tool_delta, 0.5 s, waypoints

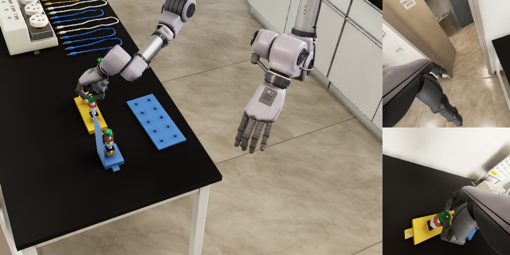R -298 1160 1307, 1 100 -1, -95 2 31, 10, tips 12 29 108, 22 62 110, 5 45 63, -12 42 56, -28 40 51. L 205 865 874, 0 100 0, 55 0 84, 96, tips 15 12 123, 26 -105 124, 5 -106 125, -16 -106 122, -40 -102 103. Base. Camera 1285, 4 70 71, 100 -5 0

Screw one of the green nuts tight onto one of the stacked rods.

R500495500499500608490t507520490i499481488m500500500r500499501l500500500 L500500501500500500500 B500500500
